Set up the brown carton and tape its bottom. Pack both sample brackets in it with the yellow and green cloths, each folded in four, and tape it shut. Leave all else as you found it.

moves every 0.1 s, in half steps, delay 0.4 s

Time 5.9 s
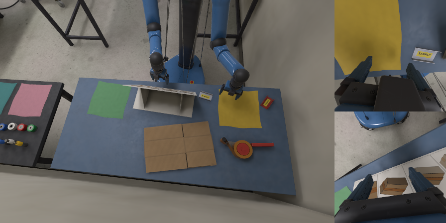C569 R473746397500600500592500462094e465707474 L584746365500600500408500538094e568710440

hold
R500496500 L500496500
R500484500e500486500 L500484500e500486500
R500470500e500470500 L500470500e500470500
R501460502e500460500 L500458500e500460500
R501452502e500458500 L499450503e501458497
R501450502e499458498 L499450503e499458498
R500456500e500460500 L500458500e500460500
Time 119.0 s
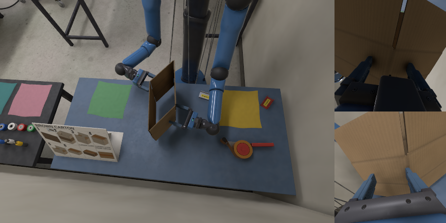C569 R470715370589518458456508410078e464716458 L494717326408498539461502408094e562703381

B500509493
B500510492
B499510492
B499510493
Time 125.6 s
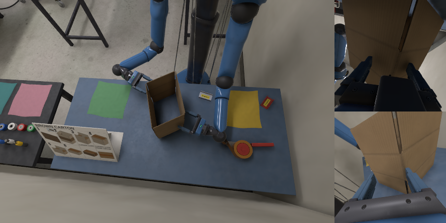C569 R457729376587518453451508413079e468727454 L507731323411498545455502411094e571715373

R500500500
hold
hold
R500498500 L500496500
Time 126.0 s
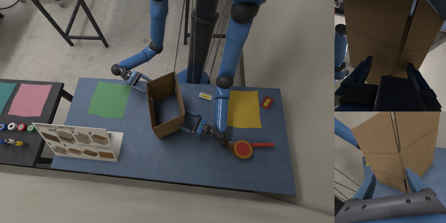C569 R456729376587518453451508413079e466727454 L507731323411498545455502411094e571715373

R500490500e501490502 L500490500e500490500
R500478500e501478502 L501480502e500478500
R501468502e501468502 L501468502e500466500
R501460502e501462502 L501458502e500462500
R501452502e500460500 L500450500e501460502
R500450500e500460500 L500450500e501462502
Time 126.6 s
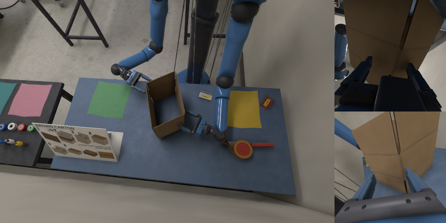C569 R455728376586518453451508413079e466726454 L507729322411498545455502411094e571714373

R500454500e500460500 L500456500e500460500
R500460500e500460500 L500460500e500460500
R500460500e500460500 L500460500e500460500
R500462500e500460500 L501462502e500460500
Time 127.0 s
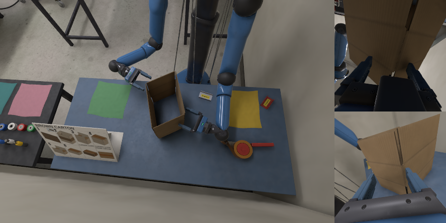C569 R456718376586518453451508413079e466718454 L507720323411498545455502411094e571706374

R500462500e500460500 L501462502e500460500
R500460500e500460500 L500460500e500460500
R500458500e500460500 L500458500e500460500
R501458502e501460502 L500458500e500460500
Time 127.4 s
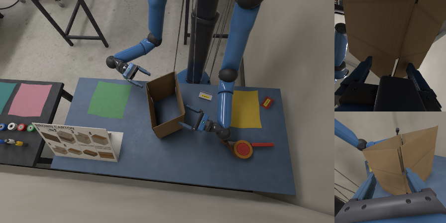C569 R455708376586518453451508413079e466709454 L507710323411498545455502411094e571697374

R501460502e501460502 L500460500e500460500
R500462500e500460500 L500462500e499460498
R500462500e500460500 L500462500e500460500
R500460500e500460500 L500458500e500460500
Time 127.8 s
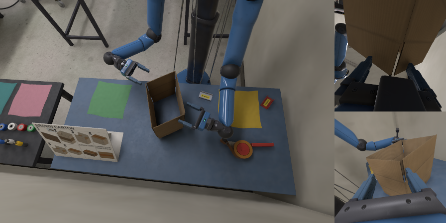C569 R455699376586518453451508413079e466700453 L507701323411498545455502411094e571688374

R500460500e500460500 L501460502e500460500
R500462500e501460502 L501464502e500460500
R500468500e501460502 L500468500e499458498
R501478502e501468502 L500476500e498464496
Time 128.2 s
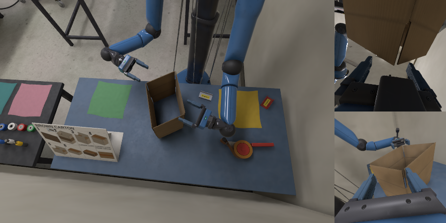C569 R456692376586518453451508413079e466691453 L507694323411498545455502411094e571679374

R501490502e501484502 Le499482498
L500498500
hold
hold
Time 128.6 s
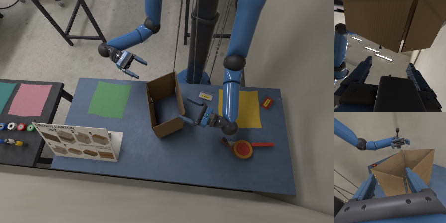C569 R455684376586518453451508413079e466682454 L507685323411498545455502411094e571670374

hold
R503500501497500504500 L498498501497502499500
R506502499493498508500 L496498500496502496500
R513506498488496513500 L493500495494504492500
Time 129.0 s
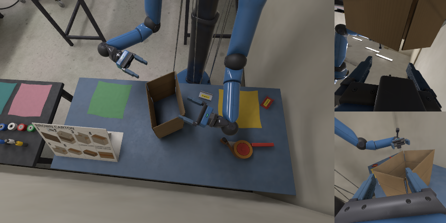C569 R456683376587518453451508413079e467680454 L507684323411498545455502411094e571668373

R516508501485494519500 L489500492491506491500
R520510499481494525500 L488500490489506487500
R523512497478492527500 L487502491487508484500
R525514501478492527500 L487502491486508485500
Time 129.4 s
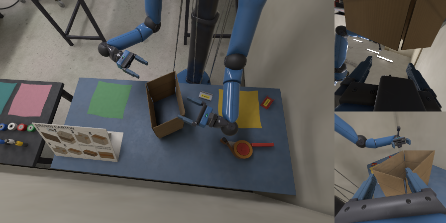C569 R457683376586521454452503412079e467680454 L507684322411501546454501411094e571668373

R523512502478492527500 L487502491487508487497
R519512502478490527500 L488502490487508487500
R519512502478488527500 L490502489486508485496
R519510502478488527500 L490502489486508485500
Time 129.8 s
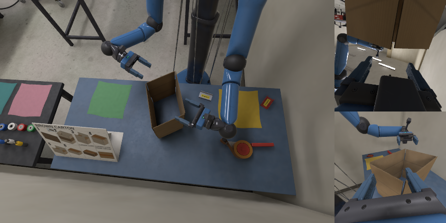C569 R461686375584530454458481411079e470680455 L504685320415514550449497414094e569665369

R517510503478488527500 L490502489487508487500
R517510503479488529500 L491504491487508487500
R515510504479488529500 L493504490487508487500
R515510504478486527500 L495502489487508487500
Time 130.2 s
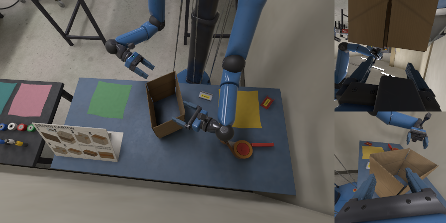C569 R466689375580540455472458413079e473681458 L501685318420529553443494418090e566661365

R513510503479486526500 L493502490487508487497
R513508503479486526500 L493506490487508488497
R511508504479484526500 L495506489487508488500
R511508504479484526500 L495504489487508487500
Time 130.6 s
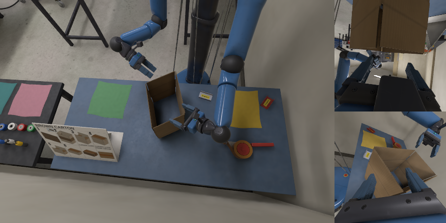C569 R469691376575549455489442419079e477681461 L499686316426540554438492422090e563658361

R511508504479484526500 L495504489487508487500
R509508504482482527500 L496506491487508488500
R506506504482482527500 L496504491487508488500
R506506504481482525500 L496504491487508488500
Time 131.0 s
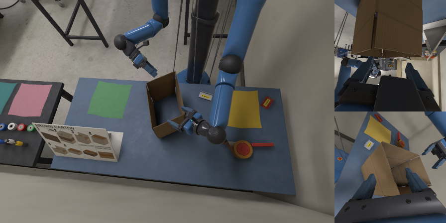C569 R472693376569557455512430429079e479681463 L498688314434552554432490427087e560654359

R506506504481482525500 L496506491487508488497
R506506504482482527500 L496506491487508488497
R506504504482482527500 L496506491487510488500
R504504504482482527500 L497506490487508488500
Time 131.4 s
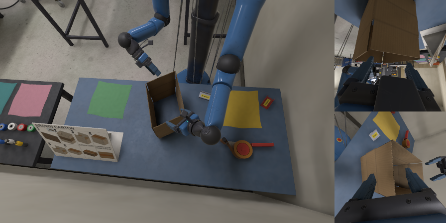C569 R474695377561565455539426445079e481681466 L497689311444565552426489433087e556651356

R504504504482480527500 L497506490487508488500
R504502503484480526500 L496506493487508488500
R501502502484480526500 L496506493487508488500
R501502502484480526500 L496504491487508488500
